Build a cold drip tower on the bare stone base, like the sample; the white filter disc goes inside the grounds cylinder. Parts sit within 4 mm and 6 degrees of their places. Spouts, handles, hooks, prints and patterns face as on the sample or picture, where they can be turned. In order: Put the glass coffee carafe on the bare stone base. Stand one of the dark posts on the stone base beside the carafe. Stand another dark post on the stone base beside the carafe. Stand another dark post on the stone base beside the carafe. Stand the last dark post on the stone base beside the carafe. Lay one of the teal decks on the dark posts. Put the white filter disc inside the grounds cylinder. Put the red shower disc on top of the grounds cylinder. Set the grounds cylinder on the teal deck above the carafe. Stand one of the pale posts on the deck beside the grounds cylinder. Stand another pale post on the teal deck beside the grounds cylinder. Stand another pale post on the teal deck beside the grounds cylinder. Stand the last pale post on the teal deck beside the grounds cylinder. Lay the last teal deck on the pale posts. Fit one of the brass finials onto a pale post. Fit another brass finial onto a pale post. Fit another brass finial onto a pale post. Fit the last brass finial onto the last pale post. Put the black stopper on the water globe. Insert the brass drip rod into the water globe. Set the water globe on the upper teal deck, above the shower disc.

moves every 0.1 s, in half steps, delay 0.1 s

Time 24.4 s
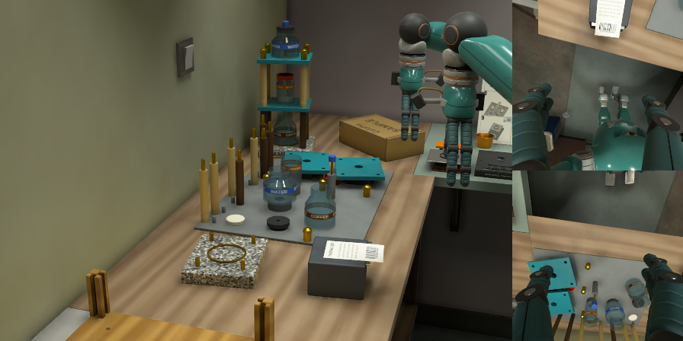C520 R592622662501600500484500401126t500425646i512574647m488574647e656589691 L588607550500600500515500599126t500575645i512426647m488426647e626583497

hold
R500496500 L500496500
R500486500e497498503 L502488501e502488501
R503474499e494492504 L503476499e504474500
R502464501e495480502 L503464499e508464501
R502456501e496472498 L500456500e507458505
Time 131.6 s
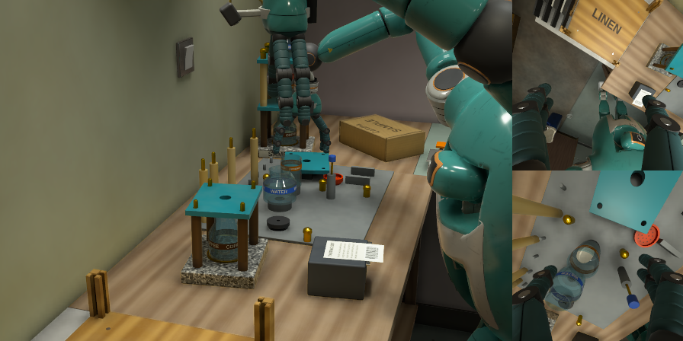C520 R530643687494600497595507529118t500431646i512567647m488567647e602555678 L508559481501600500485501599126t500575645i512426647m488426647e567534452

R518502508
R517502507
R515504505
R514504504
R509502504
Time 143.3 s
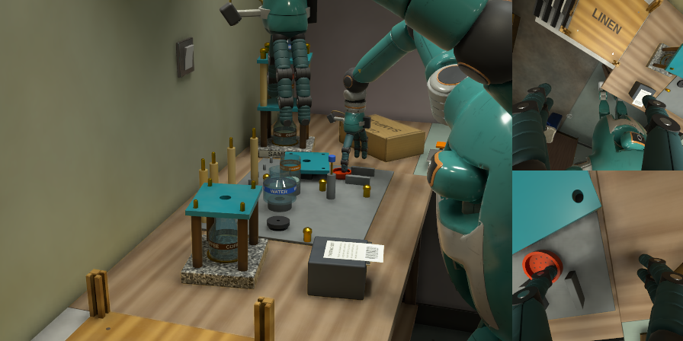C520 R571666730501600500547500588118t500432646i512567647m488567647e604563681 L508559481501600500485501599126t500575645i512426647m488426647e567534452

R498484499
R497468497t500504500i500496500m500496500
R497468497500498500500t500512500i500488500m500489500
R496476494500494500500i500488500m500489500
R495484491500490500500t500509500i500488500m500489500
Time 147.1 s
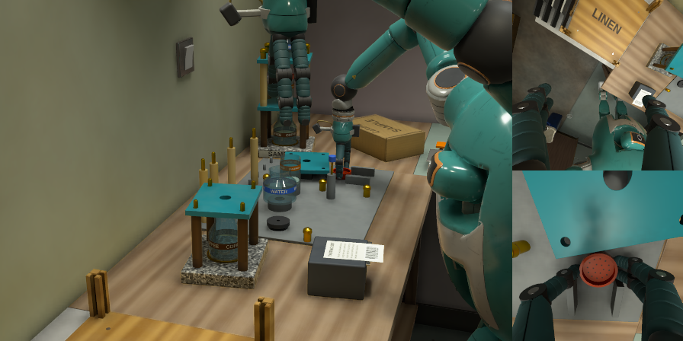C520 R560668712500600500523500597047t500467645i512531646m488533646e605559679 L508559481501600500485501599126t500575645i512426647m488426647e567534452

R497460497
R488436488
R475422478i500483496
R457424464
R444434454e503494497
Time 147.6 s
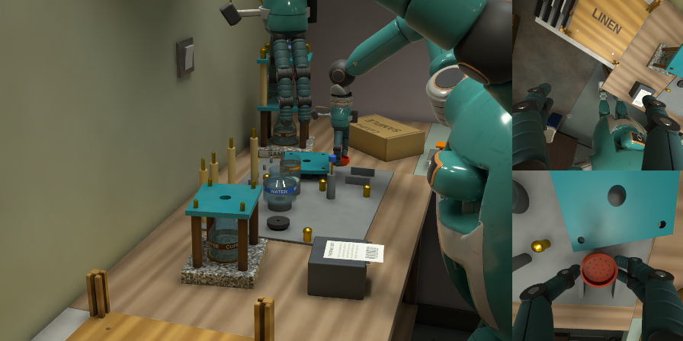C520 R557655710500600500523500597046t500469645i512531646m488532647e610555677 L508559481501600500485501599126t500575645i512426647m488426647e567534452

R434444445e490502502
R431454442e479504504
R430466441e467508505
R433474443
R446484455
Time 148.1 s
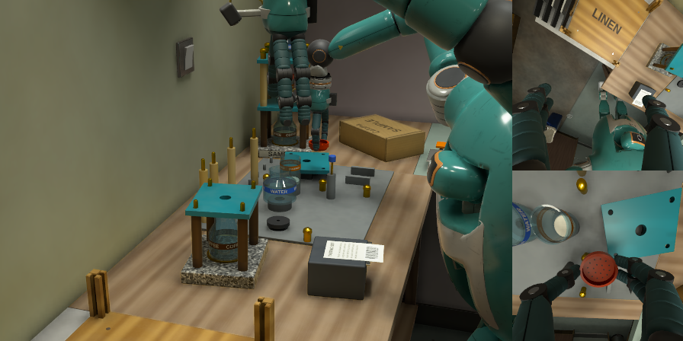C520 R540641696500600500523500597046t500469645i512531646m488532647e607555677 L508559481501600500485501599126t500575645i512426647m488426647e567534452

R464494471
R484498487
R495500496
hold
hold
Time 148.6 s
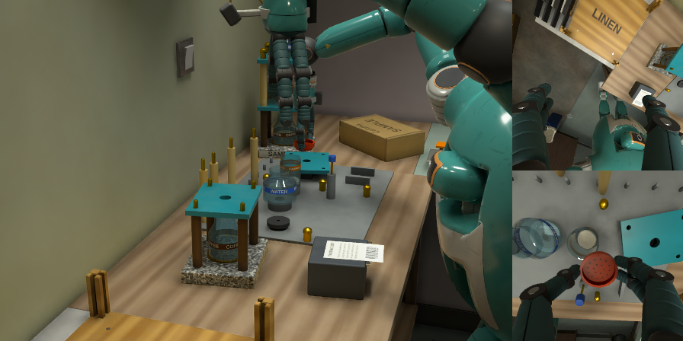C520 R531639689500600500523500597046t500469645i512531646m488532647e602557678 L508559481501600500485501599126t500575645i512426647m488426647e567534452

R485502494
R471502487
R462506481503498499500
R460510481
R471514485503500499500
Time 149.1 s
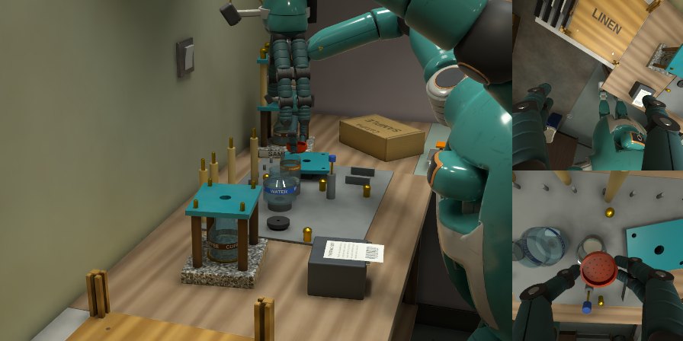C520 R525640686500600501522499597046t500469645i512531646m488532647e597558679 L508559481501600500485501599126t500575645i512426647m488426647e567534452

R485518494
R494518498
R500518500
hold
R501504498
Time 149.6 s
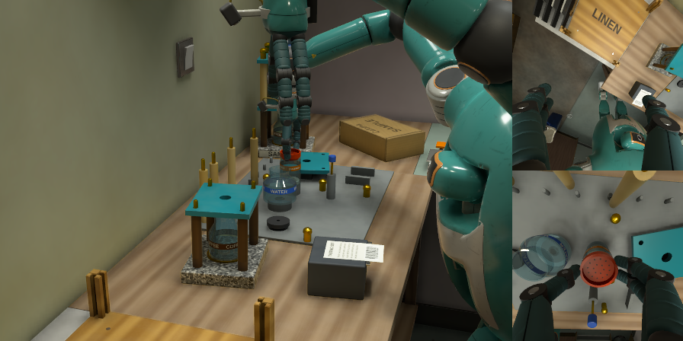C520 R522644685501600502523498597046t500469645i512531646m488532647e592561679 L508559481501600500485501599126t500575645i512426647m488426647e567534452

hold
R500500500
hold
R500506500
R500510500
R500508500
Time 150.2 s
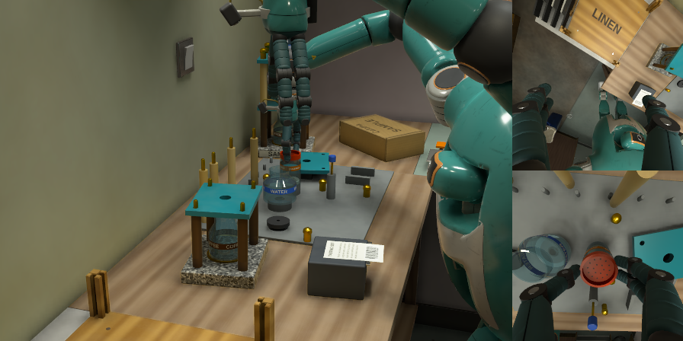C520 R522645684501600502523498597046t500469645i512531646m488532647e592561679 L508559481501600500485501599126t500575645i512426647m488426647e567534452

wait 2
R502504501
R502502501t500516496i500487497m500486497
Rt500505499i500495499m500495499
R500502500t500499500i500501500m500501500
Rt500498500i500502500m500502500
Rt500497500i500503500m500503500
Rt500496500i500504500m500504500
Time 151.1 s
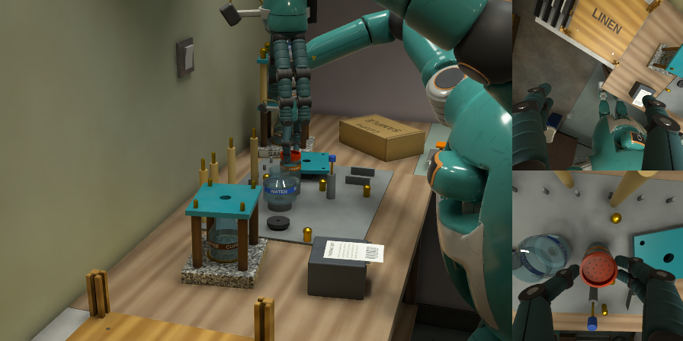C520 R522645684501600502523498597050t500466645i512533646m488534647e592561679 L508559481501600500485501599126t500575645i512426647m488426647e567534452

Rt500495500i500506500m500505500
Ri500504500m500503500
hold
hold
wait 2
R502506501t500498500i500502500m500502500
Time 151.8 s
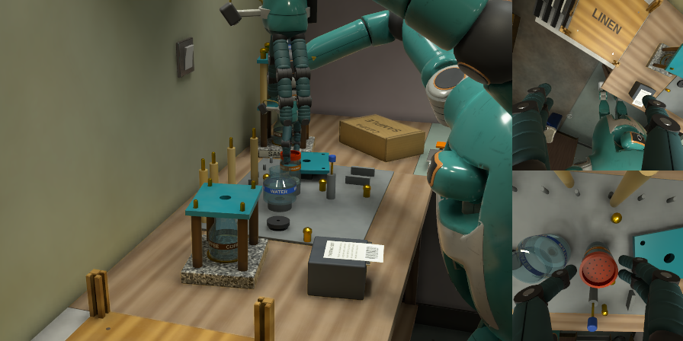C520 R522646684501600502523498597060t500461645i512538646m488538647e592561679 L508559481501600500485501599126t500575645i512426647m488426647e567534452

R502514501
R502516501
R500512500
R500508500
hold
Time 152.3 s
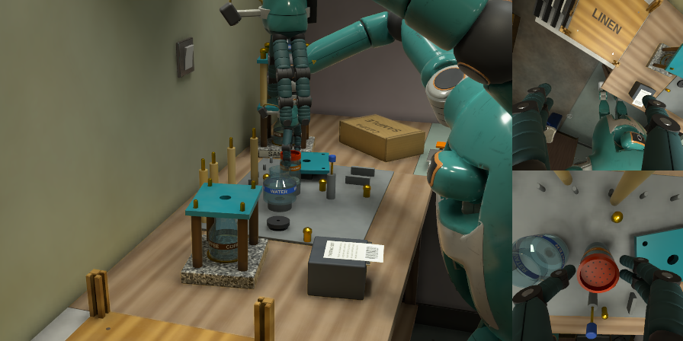C520 R522649684501600502523498597063t500459645i512539646m488540646e591561679 L508559481501600500485501599126t500575645i512426647m488426647e567534452

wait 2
Rt500505500i500495500m500495500
hold
Ri500495500m500495500
Rt500505500i500495500m500495500
Ri500495500m500495500
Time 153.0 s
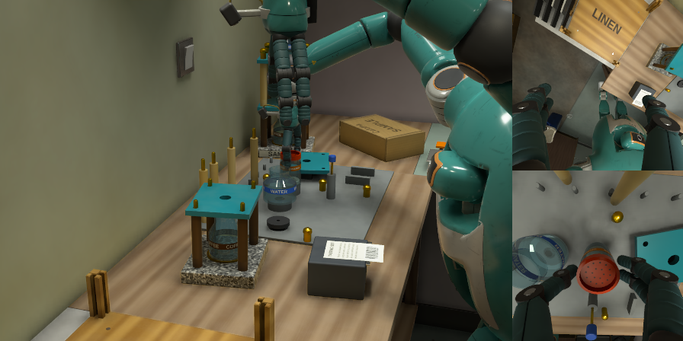C520 R522649685501600502523498597055t500463645i512535646m488536647e591561679 L508559481501600500485501599126t500575645i512426647m488426647e567534452

Rt500504500i500495500m500495500
Rt500499500i500495500m500499500
Rt500503500i500498500m500497500
Rt500511498i500493499m500492499
Rt500520495i500488497m500487497
R500496500t500521495i500486497m500485497
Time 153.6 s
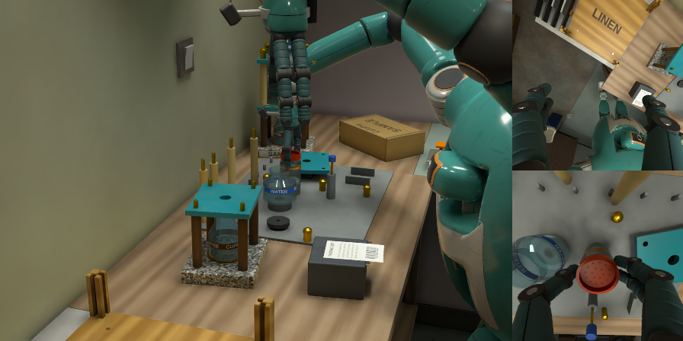C520 R522649685501600502523498597048t500466645i512531647m488532647e591561679 L508559481501600500485501599126t500575645i512426647m488426647e567534452

R500480500i500484496m500484496
R500462500t500520495m500483496
R500448500
R501440498
R496428485
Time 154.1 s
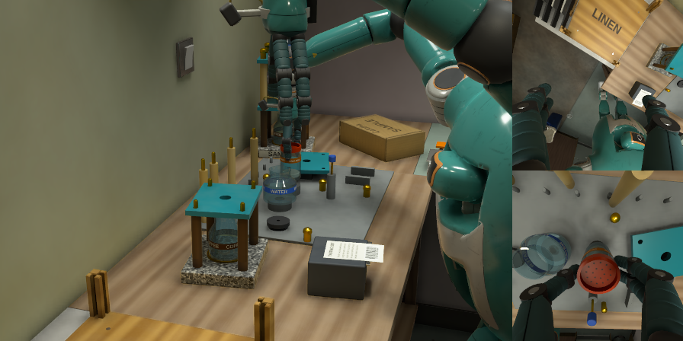C520 R522642685501600502523498597046t500468645i512531646m488532647e593560679 L508559481501600500485501599126t500575645i512426647m488426647e567534452

R490420467500498500500
R482422446500496500500
R476430429501494498500
R474440415501494498500
R472448409500494500500
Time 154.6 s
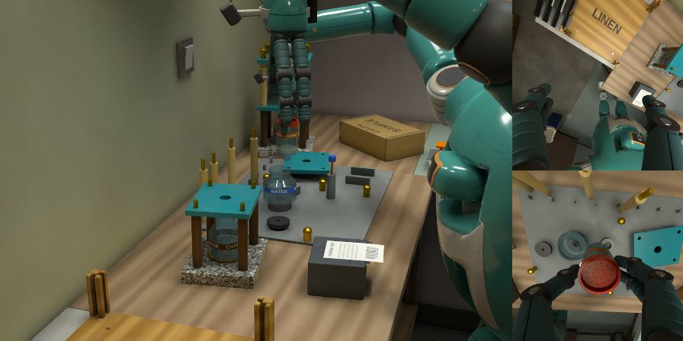C520 R519622674500600502520498598046t500468645i512531646m488532647e593559678 L508559481501600500485501599126t500575645i512426647m488426647e567534452

R469454406500494500500
R470458404500494500500
R469464401498494499500
R470466400498494499500e427510477
R468470399500492500500
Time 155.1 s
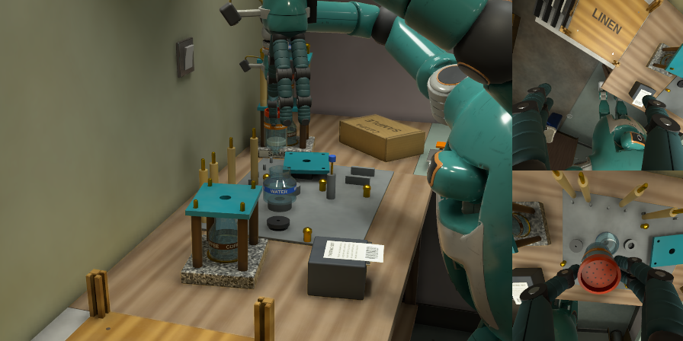C520 R510610648500600502515498599046t500468645i512531646m488532647e578563676 L508559481501600499485501599126t500575645i512426647m488426647e567534452

R468472399500492500500
R468480399500494500500
R466482398500494500500
R467484396500494500500
R467488396497494501500
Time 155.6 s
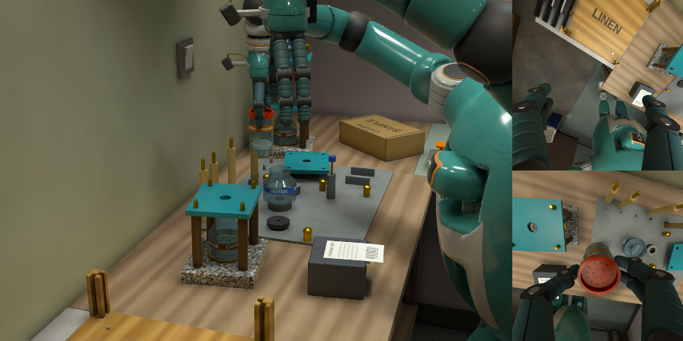C520 R501604621501600503508497600046t500468645i512531646m488532647e556565666 L508559481501600499485501599126t500575645i512426647m488426647e567534452

R468494397497492501500e435494433
R468500397500492500500e444482428
R469508401500494500500e449488428
R472520414500494500500e456500435
R480530441
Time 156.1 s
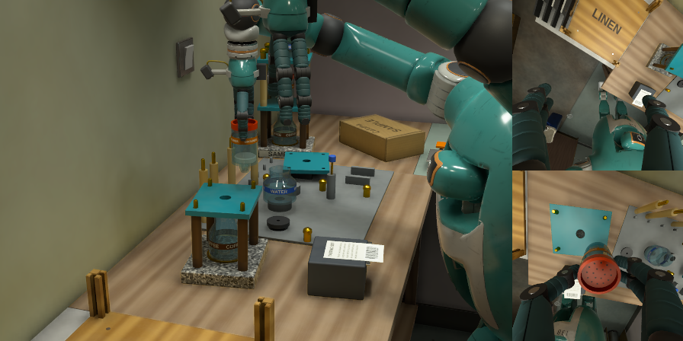C520 R492603593501600502502498600046t500468645i512531646m488532647e538563647 L508559481500600499485501599126t500575645i512426647m488426647e567534452

R489528469499498502500
R498520490
hold
R500500500
hold
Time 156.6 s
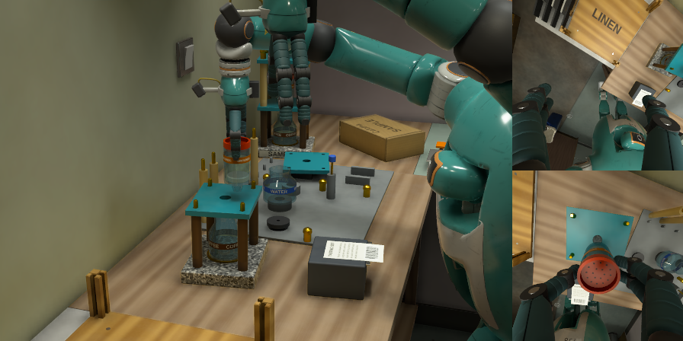C520 R489609585500600502500498600046t500468645i512531646m488532647e534565641 L508559481501600500485501599126t500575645i512426647m488426647e567534452

R497500501
R484502502
R471504502
R471512502
R478516501
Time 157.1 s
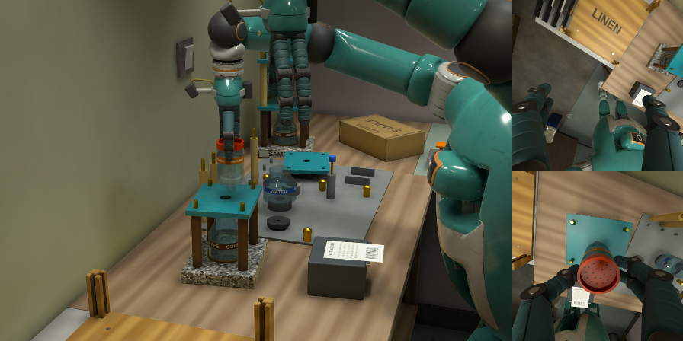C520 R485609585500600502500498600046t500468645i512531646m488532647e533566639 L508559481501600500485501599126t500575645i512426647m488426647e567534452

R488520502
R498520499
R500520500
R500516500
R500510500
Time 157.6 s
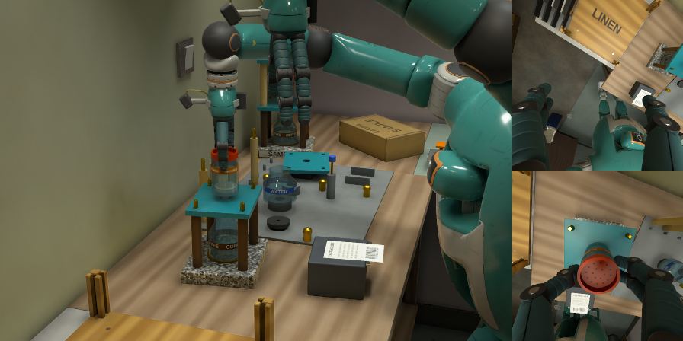C520 R483615585500600502500498600046t500468645i512531646m488532647e532569639 L508559481501600500485501599126t500575645i512426647m488426647e567534452

hold
R500500500
hold
R500502500
R500510500
R500516500
